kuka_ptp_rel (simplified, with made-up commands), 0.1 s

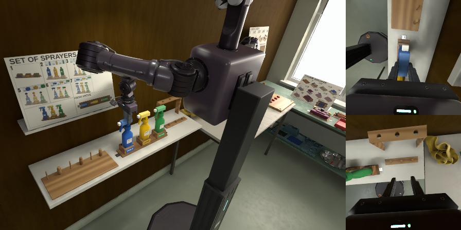R joints 103 71 -124 121 -62 -15 137, 413 -299 1053, 18 0 -98, -1 -100 0, 40. L joints 98 41 -122 108 -61 -2 -116, 433 179 1028, 1 -2 -100, 100 -1 1, 24. Torso joints 919. Base. Camera -351 731 1691, 55 -65 -53, -70 -70 13

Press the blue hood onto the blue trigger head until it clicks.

L: GRIP(39.5)
